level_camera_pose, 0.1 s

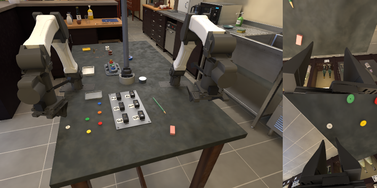R -316 443 495, 1 100 -5, 99 -2 -16, 26. L 251 395 548, 3 100 2, 100 -3 2, 75. Camera 1375, 1 56 83, 100 -2 0
R421611374501600495599498484026 L563599387503600502600497502075

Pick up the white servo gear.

R423616374501600494597498477026
